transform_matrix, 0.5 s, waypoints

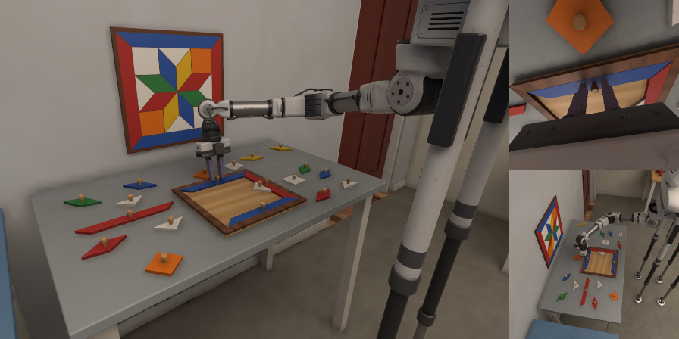R 739 226 36, -21 0 -98, -1 -100 0, 26. Base. Camera -56 736 449, 70 -60 -38, -64 -77 3
matrix: 0.978 -0.009 -0.210 0.739 -0.008 -1.000 0.004 0.226 -0.210 -0.003 -0.978 0.036; gripper: 0.026
base: 0.000 0.000 0.000

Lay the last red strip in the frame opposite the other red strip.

matrix: 0.980 -0.009 -0.197 0.738 -0.008 -1.000 0.006 0.232 -0.197 -0.004 -0.980 0.059
